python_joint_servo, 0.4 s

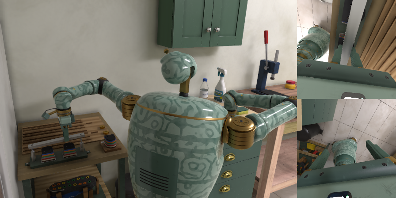R joints 114 37 -101 118 -113 98 -130, 432 -129 936, 0 0 -100, 0 -100 0, 110. L joints 110 60 75 125 -61 -114 -5, -70 521 966, -1 -1 -100, 58 81 -1, 25. Torso joints 249. Base. Camera -859 -369 1564, 83 46 -33, 49 -87 2
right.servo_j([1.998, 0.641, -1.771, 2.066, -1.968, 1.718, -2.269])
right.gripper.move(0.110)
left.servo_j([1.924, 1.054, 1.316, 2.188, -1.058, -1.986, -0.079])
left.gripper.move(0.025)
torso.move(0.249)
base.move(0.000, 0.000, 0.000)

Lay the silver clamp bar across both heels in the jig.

left.servo_j([1.897, 1.025, 1.339, 2.232, -1.037, -1.938, -0.116])
left.gripper.move(0.013)
